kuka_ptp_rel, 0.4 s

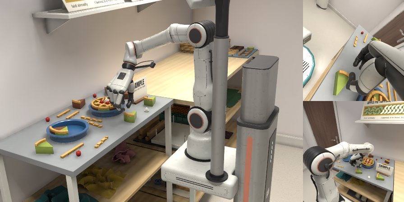R joints 12 -4 115 7 93 -141, 449 37 927, 3 -4 -100, -1 100 -4, 11, tips 24 44 155, 25 90 157, 9 62 105, -14 57 94, -31 55 85. Torso joints 365. Base. Camera -468 1327 1564, 48 -80 -35, -87 -50 -4

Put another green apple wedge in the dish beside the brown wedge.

PTP_REL {A1 0.78, A2 -0.05, A3 0.04, A4 -1.17, A5 1.38, A6 -1.39}
GRIP(11.0)
